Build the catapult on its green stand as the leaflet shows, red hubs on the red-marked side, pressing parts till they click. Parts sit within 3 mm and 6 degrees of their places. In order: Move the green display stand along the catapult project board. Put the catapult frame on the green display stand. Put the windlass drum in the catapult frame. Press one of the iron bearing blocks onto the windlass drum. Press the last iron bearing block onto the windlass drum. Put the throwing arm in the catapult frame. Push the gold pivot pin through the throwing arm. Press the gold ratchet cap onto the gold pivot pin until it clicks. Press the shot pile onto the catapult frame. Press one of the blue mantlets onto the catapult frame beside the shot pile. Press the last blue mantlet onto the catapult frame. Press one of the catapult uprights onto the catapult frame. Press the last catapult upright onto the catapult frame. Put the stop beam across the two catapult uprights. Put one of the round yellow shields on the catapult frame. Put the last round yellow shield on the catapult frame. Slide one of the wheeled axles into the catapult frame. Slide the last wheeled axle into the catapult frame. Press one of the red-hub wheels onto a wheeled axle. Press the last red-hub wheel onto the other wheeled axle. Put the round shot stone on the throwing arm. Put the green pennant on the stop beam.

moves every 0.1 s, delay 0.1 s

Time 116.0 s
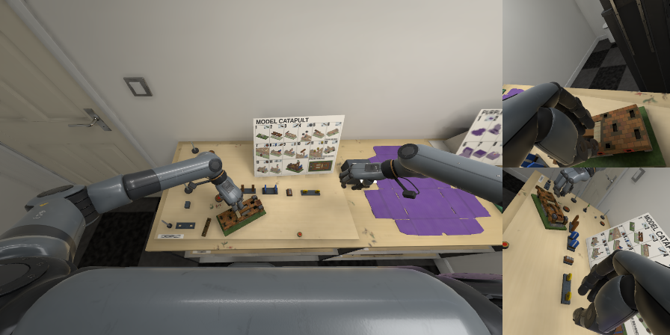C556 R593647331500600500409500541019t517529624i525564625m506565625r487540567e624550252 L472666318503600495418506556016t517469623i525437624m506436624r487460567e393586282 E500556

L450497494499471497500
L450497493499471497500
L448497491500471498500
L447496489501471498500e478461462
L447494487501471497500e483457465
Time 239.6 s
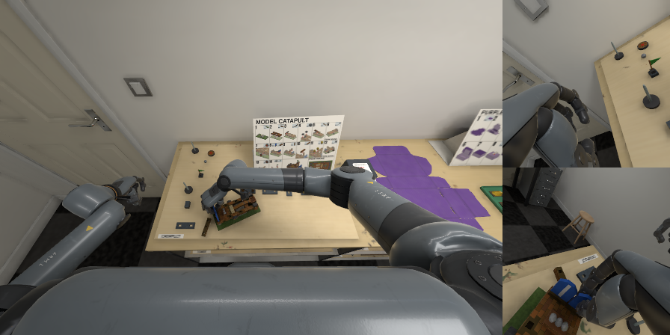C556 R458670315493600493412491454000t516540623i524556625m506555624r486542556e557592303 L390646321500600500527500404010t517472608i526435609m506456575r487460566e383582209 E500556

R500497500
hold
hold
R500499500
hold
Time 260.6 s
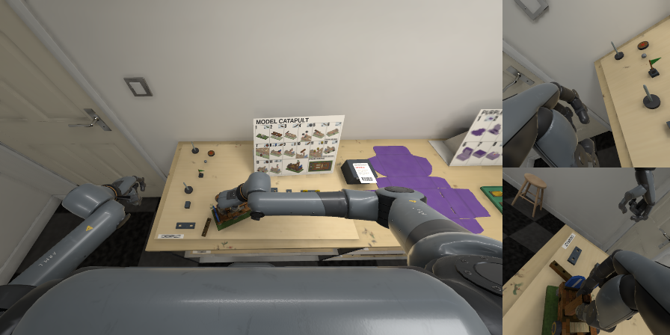C556 R473664311495600496400495504000t515536623i524557625m506545564r486542557e583595290 L390646321500600500527500404010t517472608i526435609m506456575r487460566e383582209 E500556

hold
R500502501501500500500t508522491
R500503501501501500500
R500504501
R500504500
R500505499
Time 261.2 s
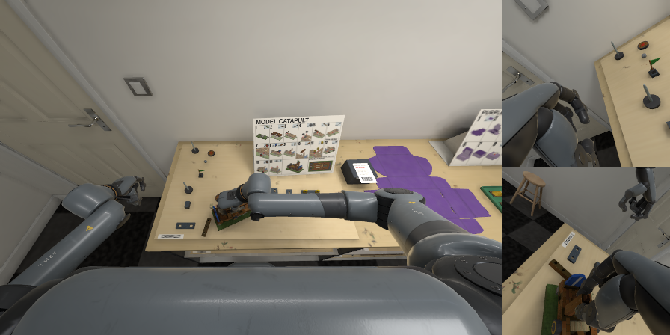C556 R473665311495600497400495505000t517536623i524557625m506545564r486542557e583596290 L390646321500600500527500404010t517472608i526435609m506456575r487460566e383582209 E500556

R500505500
R500505500
R500505500
hold
hold
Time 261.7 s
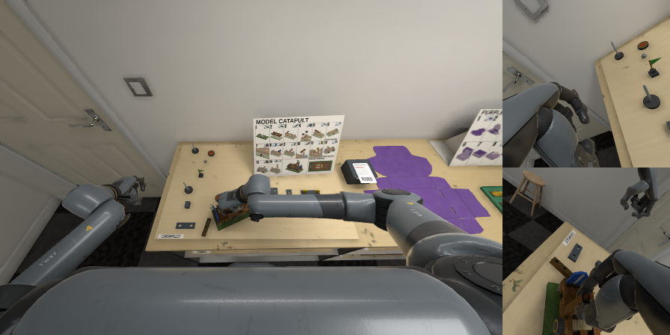C556 R473667311494600497400495505000t517536623i524557625m506545564r486542557e582597289 L390646321500600500527500404010t517472608i526435609m506456575r487460566e383582209 E500556

R500501500
R500498500
R500498500
R500498500
R500498499
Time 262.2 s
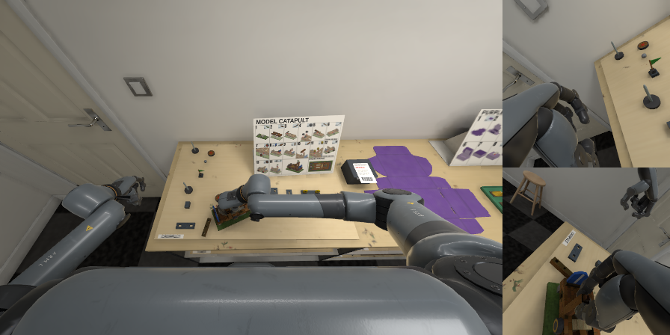C556 R473667311495600497400495505000t517536623i524558625m506545564r486542557e582596289 L390646321500600500527500404010t517472608i526435609m506456575r487460566e383582209 E500556

hold
hold
R500500500
R500501500t506517494i499482492
Rt502506499i500494498
R500501500t500499500i500501500
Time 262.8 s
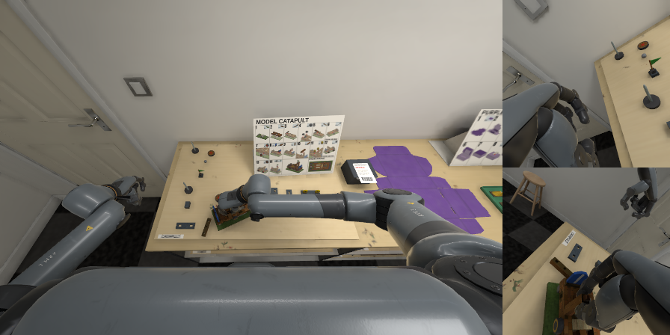C556 R473667311494600497400495505000t517536623i524558625m506545564r486542557e582596289 L390646321500600500527500404010t517472608i526435609m506456575r487460566e383582209 E500556

R500501500t500499500
Rt500499500i500502500
Rt500498500i500502500
Rt500496500i500504500
hold
Rt501498500m500499503r500499503
Rm500499507r500499505
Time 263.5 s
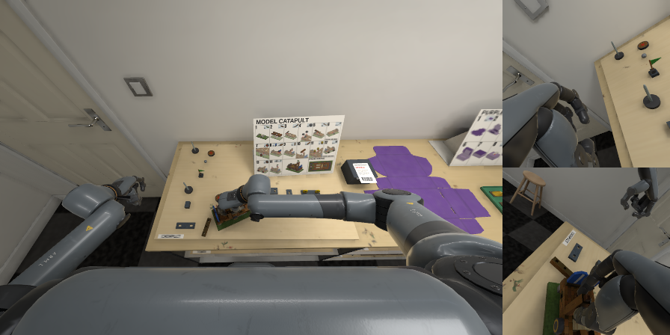C556 R473667311495600497400495505007t516530624i525563625m506545564r486542557e582597289 L390646321500600500527500404010t517472608i526435609m506456575r487460566e383582209 E500556

Rm500499507r500499505
Rm500500506r500499506
Rm500500504r500499505
Rm500500503
hold
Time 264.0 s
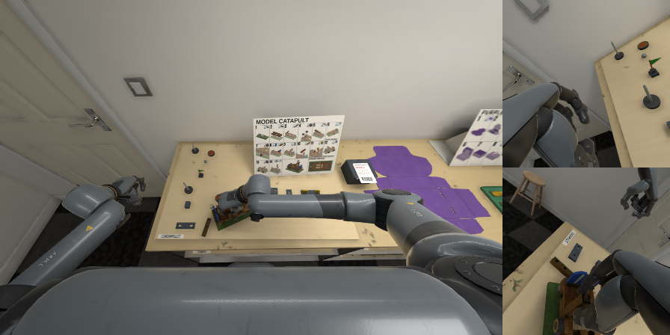C556 R473667311495600497400495505007t517530624i525563625m506544573r487540565e582597289 L390646321500600500527500404010t517472608i526435609m506456575r487460566e383582209 E500556

R500498500r500500501
R500490500
R500481500m500500501
R500473499e507489507
R500467499e507487508
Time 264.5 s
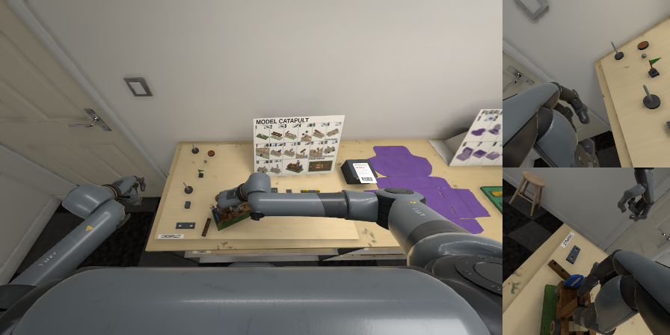C556 R473663311494600497400495505007t517530624i525563625m506543574r487540567e583595290 L390646321500600500527500404010t517472608i526435609m506456575r487460566e383582209 E500556

R500468500e506488507
R500473500e504490506
R500484499e503494504
Re501498502
hold
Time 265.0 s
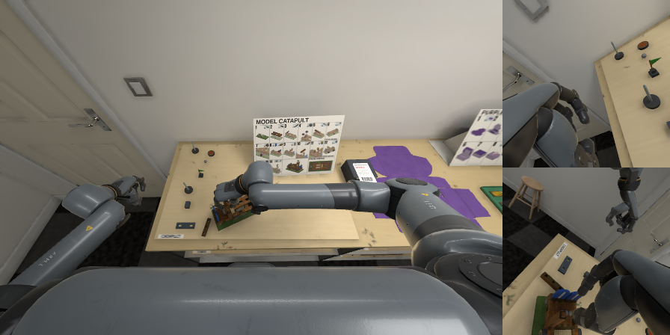C556 R473648311495600497400495505007t517530624i525563625m506543575r487540567e586590293 L390646321500600500527500404010t517472608i526435609m506456575r487460566e383582209 E500556

hold
hold
Rt500495501i501506501m500500504
Rt499483502i502520502m500506522
Rt500469501i503532501m500529543
Rt500466498i503532498m500552542
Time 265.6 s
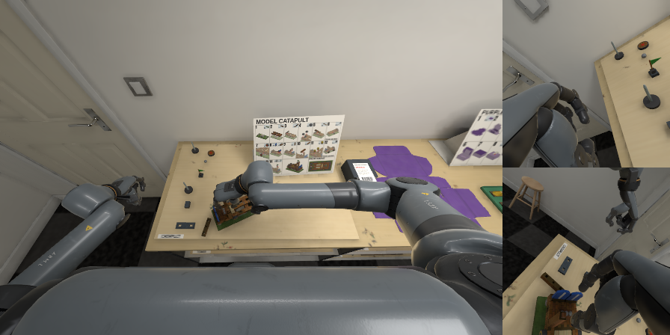C556 R473648311495600497400495505025t516519625i526577627m506545590r487540567e586589293 L390646321500600500527500404010t517472608i526435609m506456575r487460566e383582209 E500556

Rt501473496i502522496m500552525
Ri501511497m500537507
Rt500494498m500518500
hold
R499500500t500502501i500497501m500498500
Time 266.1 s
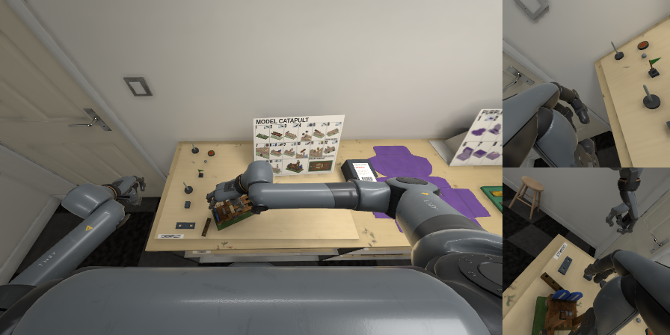C556 R473648311495600497400495505096t517487622i529605624m506606625r487540567e586589293 L390646321500600500527500404010t517472608i526435609m506456575r487460566e383582209 E500556

R493500498500501499500t500507502i499491501m500490500
R486500495501503499500t500513502i499489501m500489500
R480500492501503499500t500516501i499489500m500489500
R476500490501503499500t500512500i499490500m500489500
R472500488501504498500t500509500i499489500m500488500
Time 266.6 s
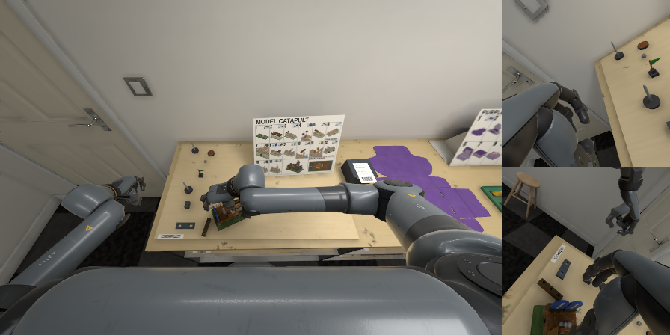C556 R466648309496600498400496509074t517502624i528592625m506593625r487540567e581593293 L390646321500600500527500404010t517472608i526435609m506456575r487460566e383582209 E500556

R470502488501505498500t500511500i499489500m500488500
R470508488501505499500t500512500i499490500m500488500
R472514489501504499500t500510500i499489500m500488500
R477521491501504499500t500509500i499488500m500487500
R483526493501503499500t500509500i499494500m500494500
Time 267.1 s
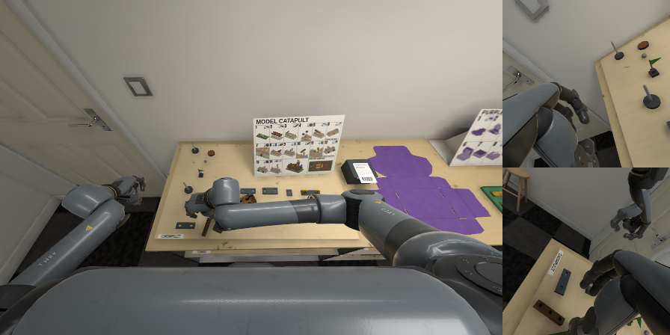C556 R451653302499600500401499517040t517518624i526575625m506574625r487540567e566602292 L390646321500600500527500404010t517472608i526435609m506456575r487460566e383582209 E500556

R490531496t500501500
R496533498t500505499i500495499m500496499r500500499
R499530500t500502500i500497500m500498500r500499500
R501526500500501500500t500505499i500496499m500497499r500500499
R501521500t501512497i500494498m500494498r500500498
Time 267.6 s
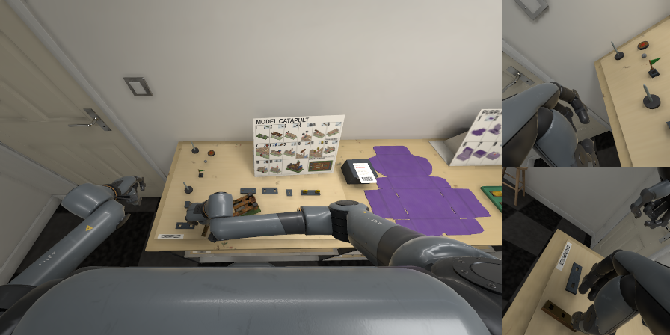C556 R447669301500600500402500519026t517525624i525567625m506567625r487540566e558607286 L390646321500600500527500404010t517472608i526435609m506456575r487460566e383582209 E500556

R500518500t500501500i500501500m500501500r500501500
R500516500m500502501r500500501
R500513500
R500507500
R500502500
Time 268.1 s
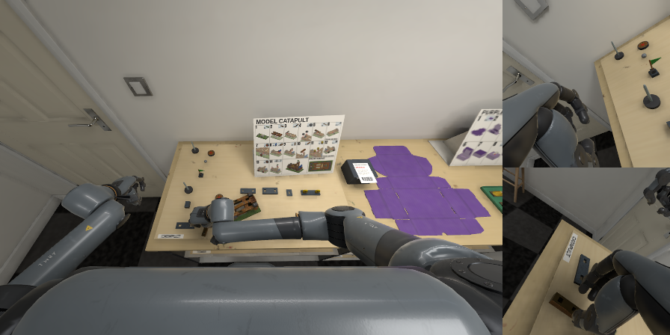C556 R447678301501600500402501520024t517527623i525567625m506567625r487540566e556609283 L390646321500600500527500404010t517472608i526435609m506456575r487460566e383582209 E500556

hold
hold
R501507501
R501514501499501501500
R500515501
R500512501
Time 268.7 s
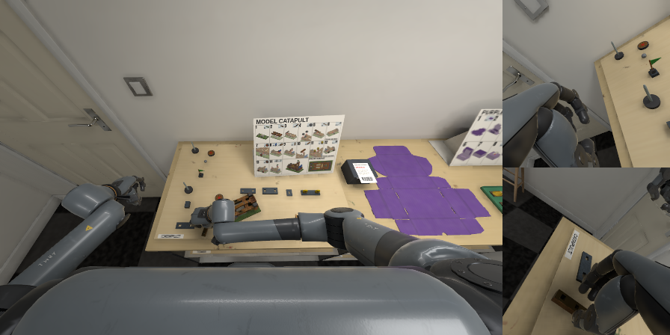C556 R447681301500600499402500520024t517527624i525568625m506567625r487540566e556610282 L390646321500600500527500404010t517472608i526435609m506456575r487460566e383582209 E500556

R501510500
R501507500
R500504500
hold
hold
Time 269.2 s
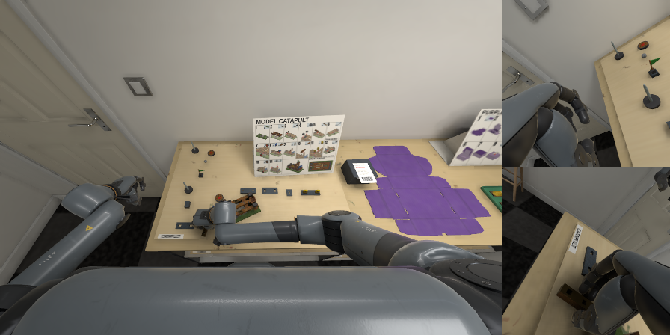C556 R447686301500600499402500521024t517527624i525568625m506567625r487540566e554611281 L390646321500600500527500404010t517472608i526435609m506456575r487460566e383582209 E500556

Rt500503500i500497500m500497500
Rt500505500i500495500m500495500
Ri500495500m500495500
Rt500504500i500495500m500494500
Rt500504500i500495500m500494500
Rt500504500i499495500m500494500
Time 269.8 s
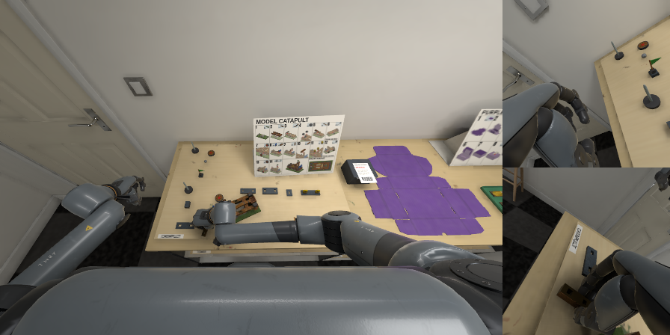C556 R447686301500600499402500521014t517531624i525562625m506562625r487540566e554611281 L390646321500600500527500404010t517472608i526435609m506456575r487460566e383582209 E500556

R500499500t500501499i500499499m500499499
R500497500t501511496i500495498m500495497r500500499
R500495500t502522492i499490496m500490495r500500497
R500491500t503529488i499486495m500487493
R500489500t503527489r500500497
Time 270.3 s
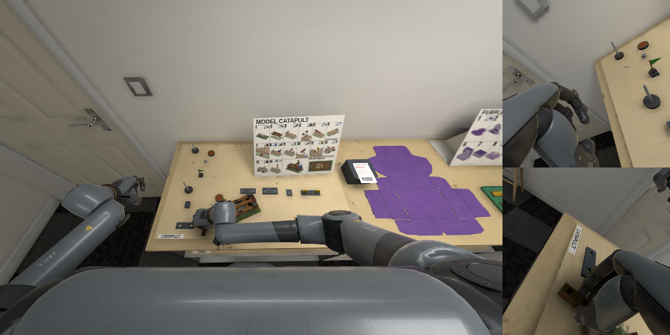C556 R447685301500600499402500521010t517533623i525560624m506559625r487540565e555611281 L390646321500600500527500404010t517472608i526435609m506456575r487460566e383582209 E500556

R500493500m500487493r500500497e501496506
Rr500500497e500496505
Rm500487494r500500497
hold
R500498499500499500500r500501497
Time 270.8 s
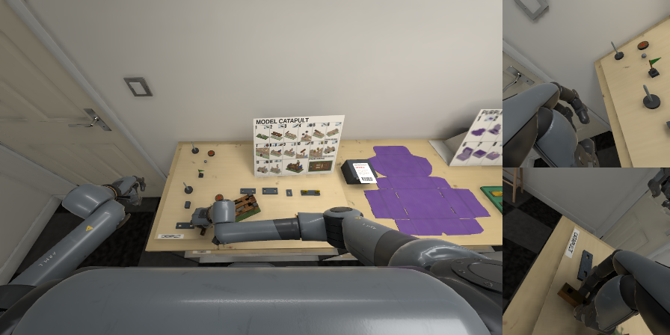C556 R447682301500600499402500521009t517534623i525560624m506559624r487540560e556610283 L390646321500600500527500404010t517472608i526435609m506456575r487460566e383582209 E500556

R500490497500498500500
R500479494500495500500
R498467488499489500500r500501499
R500460485499483500500
R513461497499479501500
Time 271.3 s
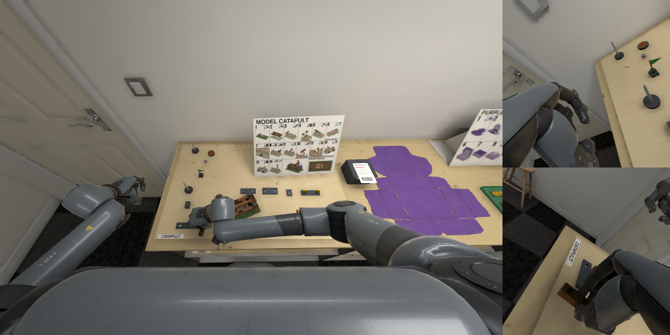C556 R447674298499600499401499512009t517534623i525560625m506559625r487541557e558606287 L390646321500600500527500404010t517472608i526435609m506456575r487460566e383582209 E500556

R527465513498476501500
R535471525498475501500
R537477530498477500500e519451530
R533486531498481500500e512465518
R526494530498485500500
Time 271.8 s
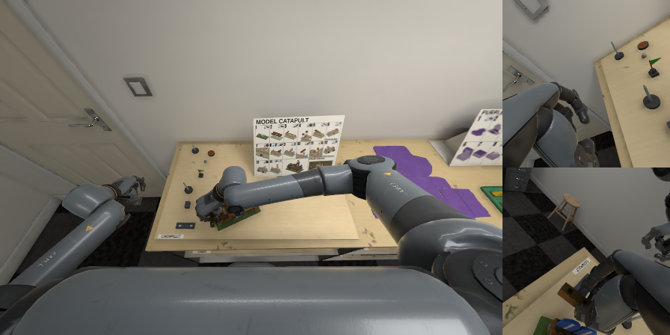C556 R460656305499600497405498470009t517534623i525560625m506559625r487542557e568583306 L390646321500600500527500404010t517472608i526435609m506456575r487460566e383582209 E500556

R519500525499489500500
R514505518499493500500
R508509510499496500500
R504511504
R501507501
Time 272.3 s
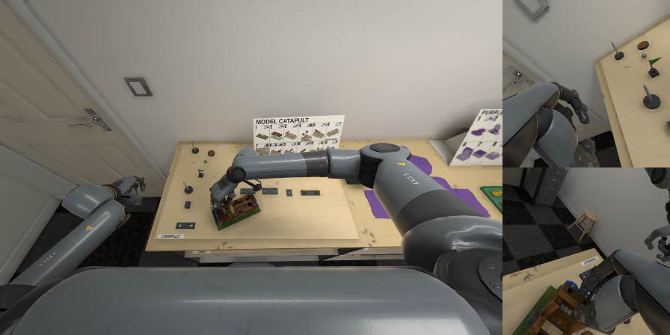C556 R470657316498600494412496453009t517534623i525560625m506559625r487542557e570578308 L390646321500600500527500404010t517472608i526435609m506456575r487460566e383582209 E500556

hold
hold
hold
R500501500502501501500
R501502499502502501500
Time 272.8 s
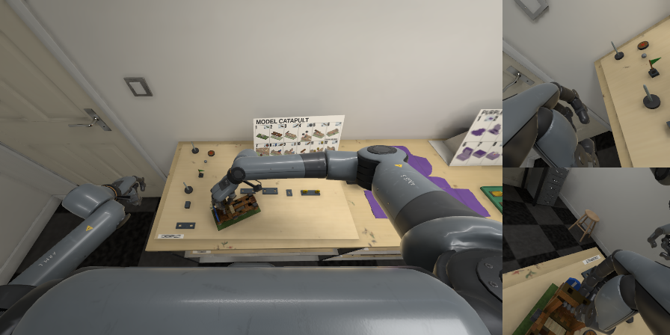C556 R470659317498600495412496453009t517534623i525560625m506559625r487542557e569579308 L390646321500600500527500404010t517472608i526435609m506456575r487460566e383582209 E500556

R501503498501501501500
R500504499
R500504500
R500503500
R500504500
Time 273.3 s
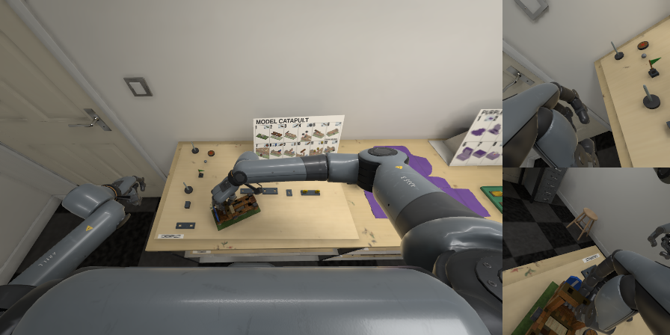C556 R470661316497600497412496454009t517534623i525560625m506559625r487542557e570580308 L390646321500600500527500404010t517472608i526435609m506456575r487460566e383582209 E500556

R500505500
R501504500
hold
R500503500
hold
hold
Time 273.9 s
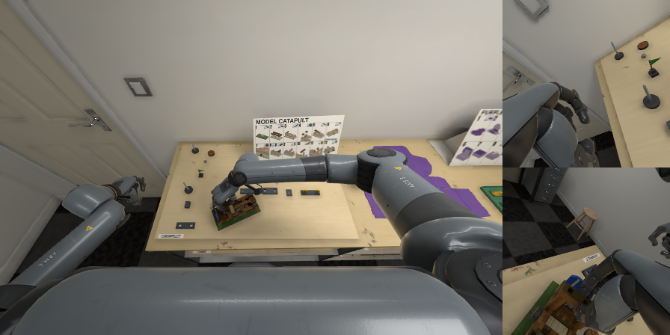C556 R470662317497600497412496454009t517534623i525560624m506559625r487542557e570581307 L390646321500600500527500404010t517472608i526435609m506456575r487460566e383582209 E500556

R501501500
R500500500t502520493i499489496m500490495r500501499
R500500500t501507498i500496499m500496499r500501500
Rt500499500i500501500m500501500r500499500
Rt500499500r500499501
Rt500499500i500502500m500502500
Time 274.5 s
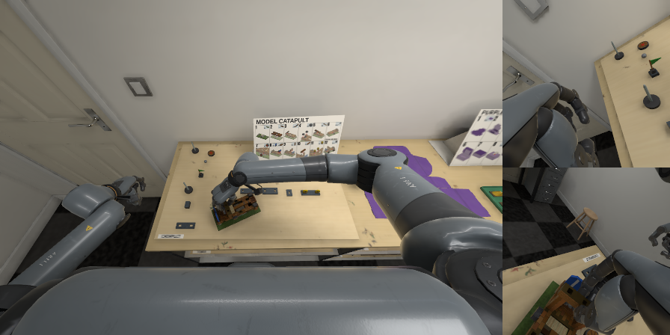C556 R470662316497600497412496454012t517532623i525561625m506560625r487542557e570581307 L390646321500600500527500404010t517472608i526435609m506456575r487460566e383582209 E500556

Rt500498500i500502500m500502500
Rt500495500i501506500m500507500r500500501
Rt500493500i501506500m500507500r500499505
Rt500496500r500498506
Rr500499506
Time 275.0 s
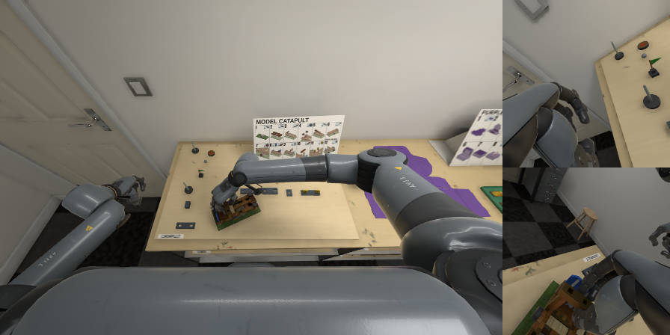C556 R470662316497600497412496454025t517526623i525567625m506567625r487541560e570581307 L390646321500600500527500404010t517472608i526435609m506456575r487460566e383582209 E500556

Rr500500504
Rr500500503
hold
hold
R501490500500501500500
R505481501500503500500t500502501i500497500m500496500
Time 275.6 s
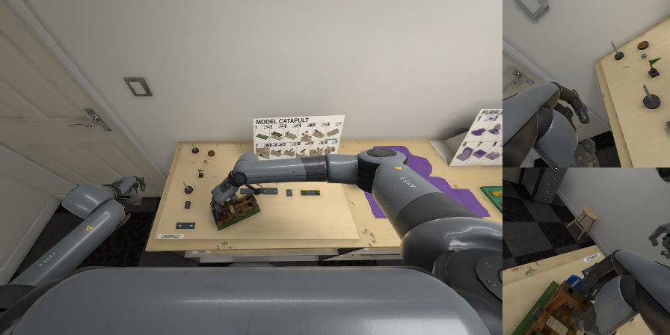C556 R470662316497600497412496454026t517525623i525568625m506568625r487540566e570581307 L390646321500600500527500404010t517472608i526435609m506456575r487460566e383582209 E500556

R518485505501511500500t500504501i499495500m500494500e525486498
R532494509501520500500t500505500i499495500m500494500
R541501511500525500500t500502499i500499499m500498499
R544506512500527500500t500509498i500495499m500495498r500500499
R544508512500528500500t500502500i500498500m500499500r500500501
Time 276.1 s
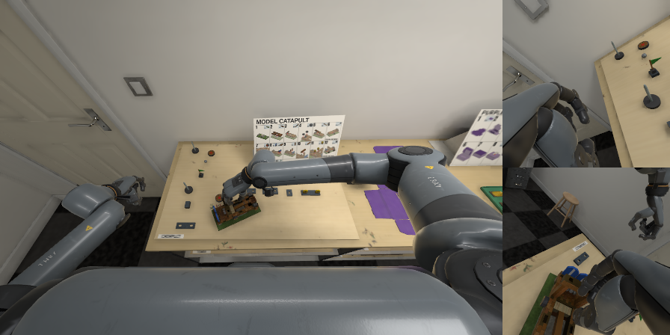C556 R483656320497600498402497479017t517530624i525563625m506562625r487540566e586575303 L390646321500600500527500404010t517472608i526435609m506456575r487460566e383582209 E500556

R543508512500528500500t500504499i500498500m500497499r500501500
R542508512500527499500t501513496i500494498m500494498r500501498
R542509512500527499500t500499500i500501500m500501500r500500501
R543509512500528500500i500502501r500499501
R544509513500528500500t499492503
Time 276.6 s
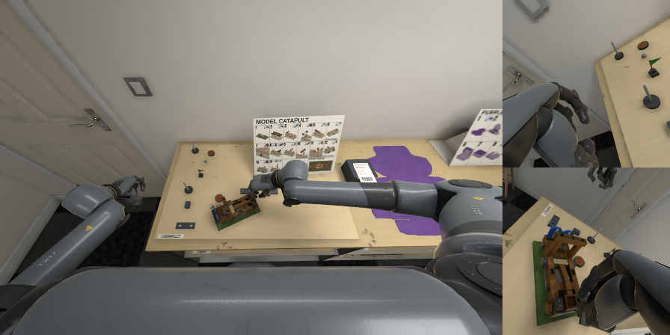C556 R506660327497600500405498531001t518540621i525558623m506557623r487541565e604580284 L390646321500600500527500404010t517472608i526435609m506456575r487460566e383582209 E500556

R544509513500528499500m500502501
R544509513500528499500
R543509513500528499500
R543509513500528499500
R543509513500528499500
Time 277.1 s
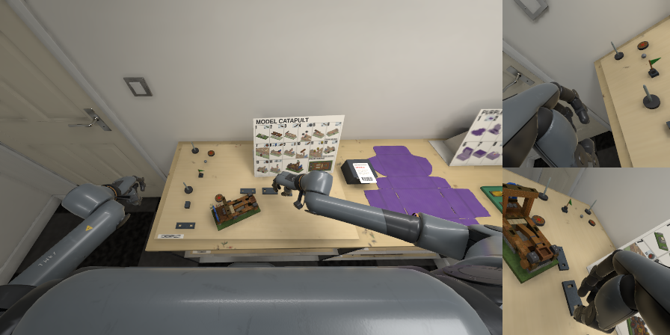C556 R530665334498600500434499575013t517532624i525562625m506562625r487540567e611586263 L390646321500600500527500404010t517472608i526435609m506456575r487460566e383582209 E500556

R544509513500528499500
R543509513500527499500
R540509512500526499500
R534509510500523499500
R527509508500518500500e494509494
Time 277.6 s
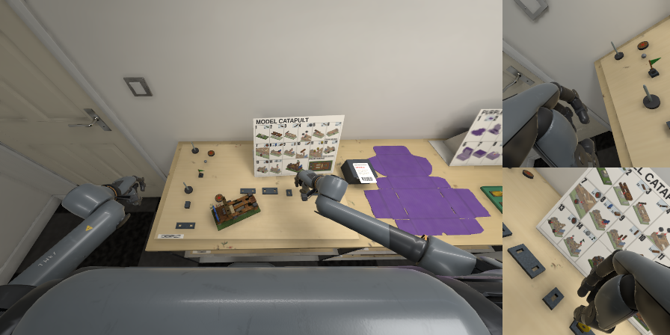C556 R553669341500600500479500598013t517532624i525562625m506562625r487540567e610592250 L390646321500600500527500404010t517472608i526435609m506456575r487460566e383582209 E500556

R517511506500512500500
R509513504500506499500
R504509502
R501503500500501500500
hold
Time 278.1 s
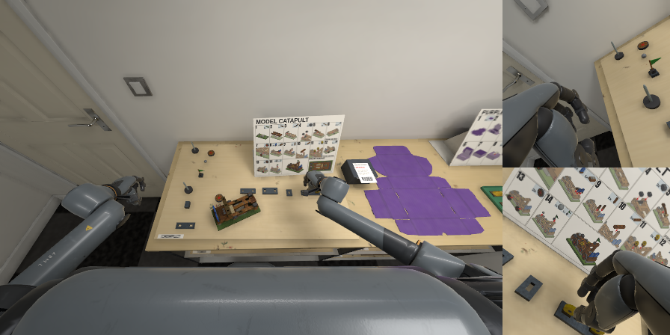C556 R562675344500600500499500600013t517532624i525562625m506562625r487540567e607596248 L390646321500600500527500404010t517472608i526435609m506456575r487460566e383582209 E500556

hold
R499507500
R498515500500501501500
R499516500
R500513499
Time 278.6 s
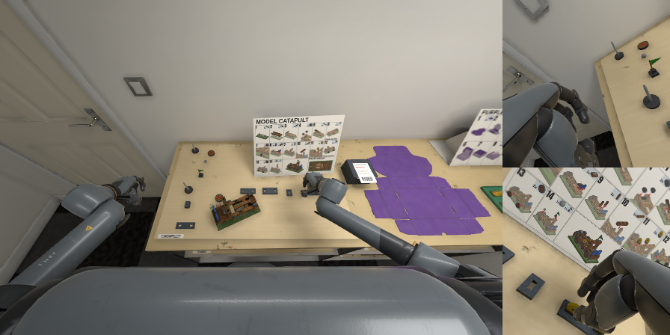C556 R561678344500600500500500600013t517532624i525562625m506562625r487540567e605598248 L390646321500600500527500404010t517472608i526435609m506456575r487460566e383582209 E500556

R500509499
R500507500
R500504500
hold
hold
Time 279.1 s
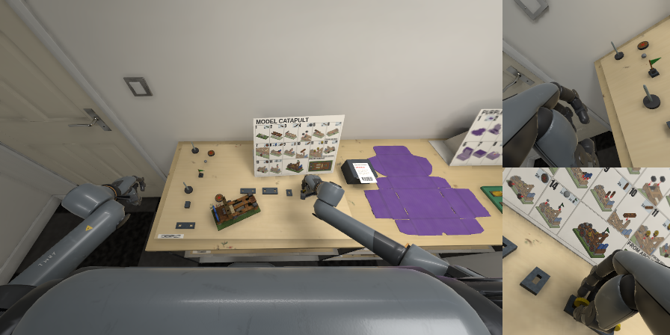C556 R561683344499600500500500600013t517532624i525562625m506562625r487540567e603601247 L390646321500600500527500404010t517472608i526435609m506456575r487460566e383582209 E500556

R500500500t500505500i500497500m500497500
Rt500507500i499495500m500495500
Rt500507500i499494500m500495500
Rt500506500i499494500m500495500
Rt500502500m500495500
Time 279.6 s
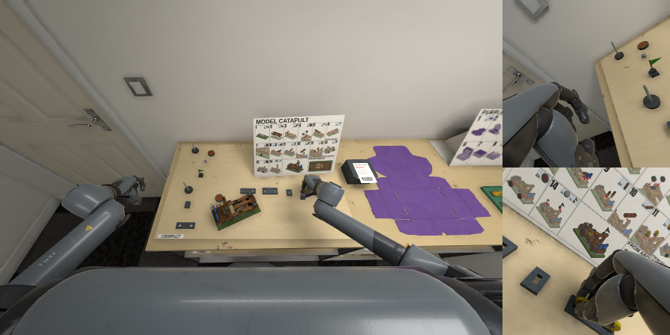C556 R561683344499600500500500600003t516538624i524557625m506557625r487540567e603601247 L390646321500600500527500404010t517472608i526435609m506456575r487460566e383582209 E500556

R500496500t501506498i500497499m500498499
R500492500t502514495i500494497m500496497r500500498
R501488500t503522491i499491496m500493495r500500497
R501486500t503521491i499490496m500491495r500500497
R500490500i499489496r500500497
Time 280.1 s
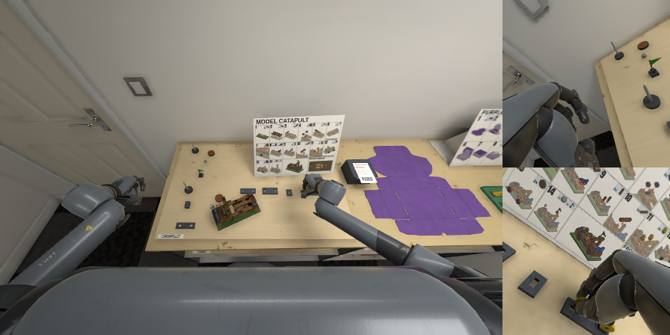C556 R562679344499600500500500600000t517540624i524556625m506556624r487540564e605599247 L390646321500600500527500404010t517472608i526435609m506456575r487460566e383582209 E500556

Rr500500497
Rr500500497
Rr500500497
R500498500
R500489500r500501497
